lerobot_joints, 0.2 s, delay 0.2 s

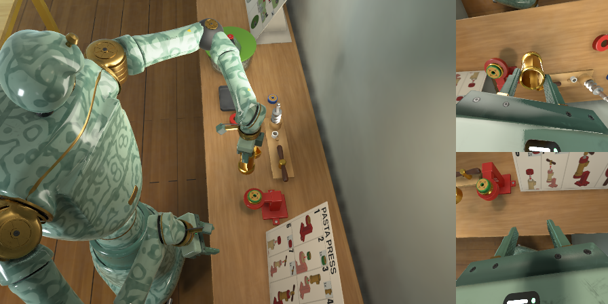R joints 46 34 -73 126 52 -97 -97, 403 -57 176, 50 26 -82, 46 -89 0, 60. L joints 84 50 -95 106 109 -96 84, 443 244 201, 0 1 -100, 3 100 1, 48. Torso joints 408. Camera 533 -356 1198, -13 50 -85, 97 24 -1
{"right_j1.pos": 46.1, "right_j2.pos": 33.7, "right_j3.pos": -73.5, "right_j4.pos": 125.7, "right_j5.pos": 52.0, "right_j6.pos": -96.7, "right_j7.pos": -96.8, "right_grip.pos": 54, "left_j1.pos": 83.9, "left_j2.pos": 50.2, "left_j3.pos": -95.0, "left_j4.pos": 105.9, "left_j5.pos": 108.8, "left_j6.pos": -95.9, "left_j7.pos": 84.4, "left_grip.pos": 43, "t1.pos": 408.0}

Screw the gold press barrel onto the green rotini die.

{"right_j1.pos": 46.0, "right_j2.pos": 33.8, "right_j3.pos": -73.4, "right_j4.pos": 125.7, "right_j5.pos": 52.0, "right_j6.pos": -96.6, "right_j7.pos": -96.8, "right_grip.pos": 54, "left_j1.pos": 88.4, "left_j2.pos": 37.7, "left_j3.pos": -92.3, "left_j4.pos": 95.2, "left_j5.pos": 117.0, "left_j6.pos": -102.6, "left_j7.pos": 71.7, "left_grip.pos": 34, "t1.pos": 408.2}
